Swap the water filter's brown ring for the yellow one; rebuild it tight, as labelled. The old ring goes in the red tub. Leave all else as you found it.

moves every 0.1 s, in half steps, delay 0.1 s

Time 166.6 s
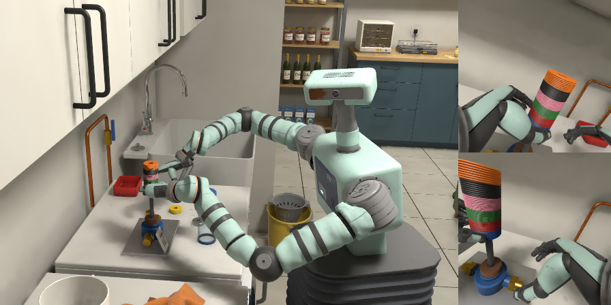C521 R446675621488585448403500523060t513503605i520576606m505575605e517635700 L442658597472541587595500531024t512487605i513437606m505463553e526675522

L503442493
L502454486499496502500
L500466474499492502500
L498478462500488500500
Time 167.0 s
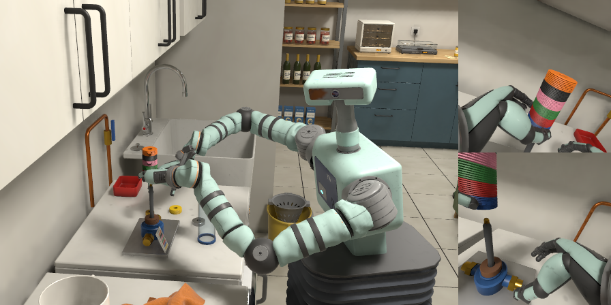C521 R446675621488585448403500523060t513503605i520576606m505575605e517635700 L441649594468541585594500535024t512487605i513437606m505463553e524670521

R503496497 L498488454500486500500
R503498493 L498496443500482500500
R501502487 L495500435500480500500
R498508480 L495500430502478501500
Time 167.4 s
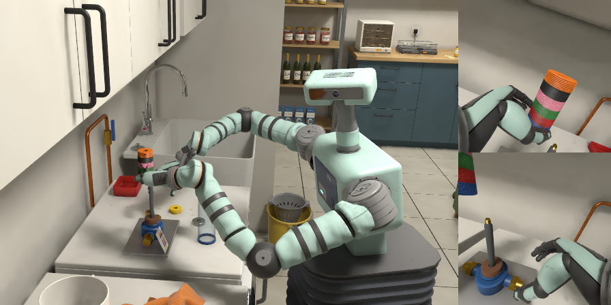C521 R446675620488585448403500523060t513503605i520576606m505575605e517636700 L440648584459541581589500545024t512487605i513437606m505463553e525671518

R496512472 L495502430502478501500
R496516468 L496502438500480500500t503482496m500499499e510506476
R495516465 L496500446500482500500
R496516468 L498500454500484500500
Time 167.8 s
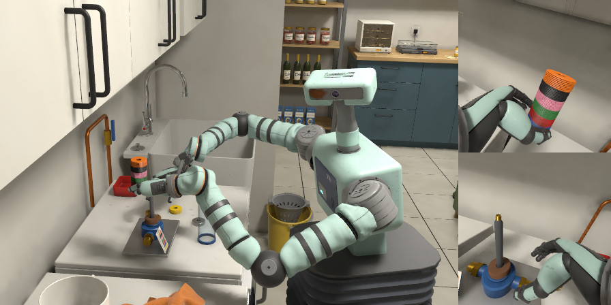C521 R445679614488585448403501523060t513503605i520576606m505575605e513639696 L437649569447541574581500558024t512487605i513437606m505462553e527674513

R498512473 L498500464500488500500
R500508480 L499498476500492500500
R500504489 L502496486
R502500494 L503496493499498502500
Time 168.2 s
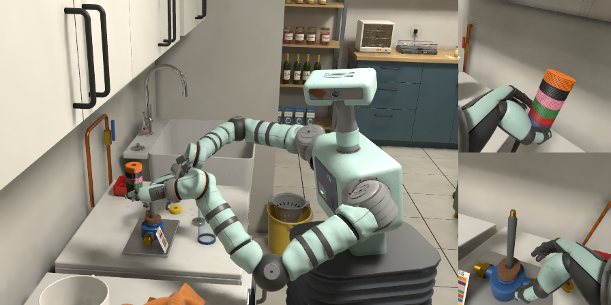C521 R444682608488585448403500523060t513503605i520576606m505575605e510642691 L436650562441541570577500564025t513487604i513437606m505462552e529675510

hold
hold
hold
R500500494
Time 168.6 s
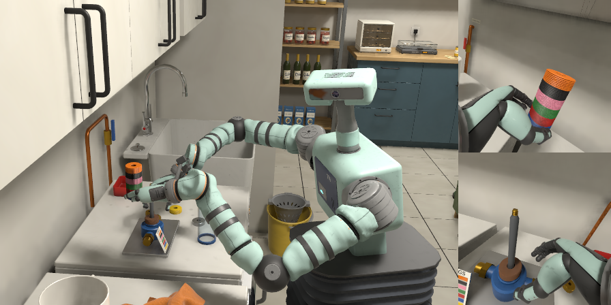C521 R444682608488585448403500523060t513503605i520576606m505575605e509642691 L436650562441541569576500565025t513487604i513437606m505462552e529675510

R499504487t500504500i499499500m500498500
R497510477t500501500i500499500
R496512468t500501500
R496512468t500506500i500497500m500496500
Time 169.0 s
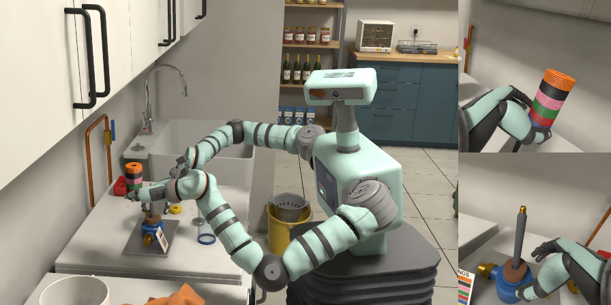C521 R443685604488585448403501523057t513505605i520575606m505574605e507644687 L436650562441541569576500565025t513487604i513437606m505462552e529675510

R496510472t500499500i500501500m500499500
R498506480t500504500i500498500m500497500
R500502485t499499500m500501500
hold
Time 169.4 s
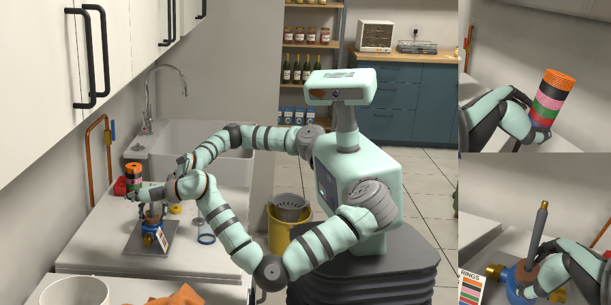C521 R441687599488585448403500523052t513507605i520573606m505571605e505647683 L436650562441541570576500565025t513487604i513437606m505462552e529675510

hold
Rt500501500i500498500m500497500
Rt500503500i500496500m500495500
Ri500496500m500495500
Rt500503500i500496500m500495500
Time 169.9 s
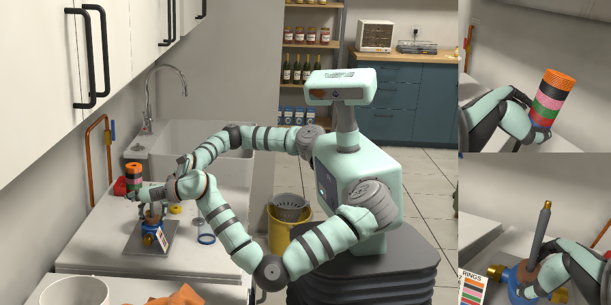C521 R441687599488585448403500523050t513508605i520571606m505570605e505647682 L436650562441541570576500565025t513487604i513437606m505462552e529675510

Rt500503500i500496500m500495500
Rt500503500i500495500m500495500
Rt500503500i500495500m500495500
Rt500504500i500494500m500499500
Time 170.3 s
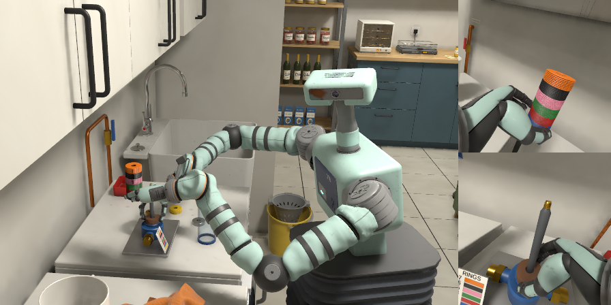C521 R441687599488585448403500523042t513511605i520566606m505565606e505647683 L436650562441541570576500565025t513487604i513437606m505462552e529675510

Rt500499500i500494500
Rt500502499i500498499m500497499
Rt501508499i499496499m500495499
Rt501514498i499494499m500493498
